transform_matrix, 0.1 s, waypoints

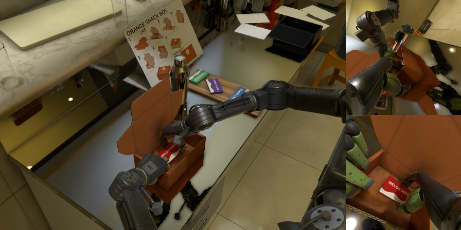R 569 -10 44, -1 0 -100, 100 -5 -1, 53, tips 15 12 124, 23 80 125, 6 80 125, -10 43 56, -22 42 51. L 538 121 56, 29 -36 -89, 17 93 -32, 33, tips 15 -23 125, 24 -71 126, 6 -71 125, -10 -40 67, -21 -39 60. Base. Camera 115 620 911, 43 -60 -67, -82 -58 -1
right matrix: 0.052 0.999 -0.007 0.569 0.999 -0.052 -0.004 -0.010 -0.005 -0.007 -1.000 0.044; gripper: 0.053; thumb: 0.015 0.012 0.124; index: 0.023 0.080 0.125; middle: 0.006 0.080 0.125; ring: -0.010 0.043 0.056; little: -0.022 0.042 0.051
left matrix: -0.943 0.168 0.287 0.538 0.057 0.931 -0.359 0.121 -0.328 -0.323 -0.888 0.056; gripper: 0.033; thumb: 0.015 -0.023 0.125; index: 0.024 -0.071 0.126; middle: 0.006 -0.071 0.125; ring: -0.010 -0.040 0.067; little: -0.021 -0.039 0.060
base: 0.000 0.000 0.000

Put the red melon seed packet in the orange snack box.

right matrix: 0.041 0.999 0.007 0.571 0.999 -0.041 0.004 -0.010 0.005 0.007 -1.000 0.019; gripper: 0.038; thumb: 0.016 0.033 0.121; index: 0.023 0.070 0.124; middle: 0.006 0.069 0.123; ring: -0.010 0.042 0.056
left matrix: -0.944 0.166 0.283 0.538 0.057 0.933 -0.357 0.121 -0.324 -0.321 -0.890 0.056; gripper: 0.032; thumb: 0.015 -0.024 0.124; middle: 0.006 -0.070 0.124; little: -0.021 -0.039 0.059
base: 0.000 0.000 -0.001
